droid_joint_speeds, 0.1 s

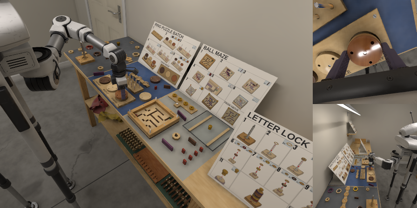R joints -59 104 90 137 81 80 119, 567 -52 46, 0 1 -100, -26 -97 -1, 68. Torso joints 611. Base. Camera 181 -800 696, 49 57 -66, 78 -63 4

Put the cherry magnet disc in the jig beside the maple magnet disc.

[-0.02, -0.05, 0.07, 0.02, 0.09, -0.06, -0.01, 0.47, 0.000, 0.000, 0.000, 0.00]
